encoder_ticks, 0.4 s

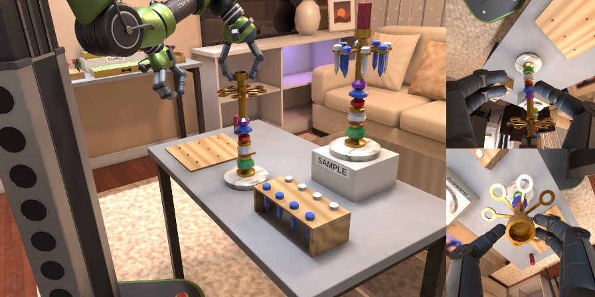R joints -55 12 95 -33 -86 -125, 407 145 328, -1 0 -100, -100 7 1, 41, tips 0 -31 145, 12 28 147, -12 27 147. L joints -62 -47 129 -42 -94 -44, 219 181 268, 31 -14 -94, 42 91 0, 36, tips 0 27 129, 12 -26 131, -12 -26 131. Torso joints 827. Base. Camera 379 -888 538, -3 92 -39, 100 1 -7
1422,2182,3134,1671,1074,629,41,0,-31,145,12,28,147,-12,27,147,1343,1510,3517,1567,976,1544,36,0,27,129,12,-26,131,-12,-26,131,827,0,0,2048

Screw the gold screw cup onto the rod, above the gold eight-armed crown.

1469,2135,3196,1909,1246,205,34,0,-31,145,12,23,146,-12,22,146,1345,1508,3517,1566,978,1544,36,0,27,129,12,-26,131,-12,-27,131,827,0,0,2048
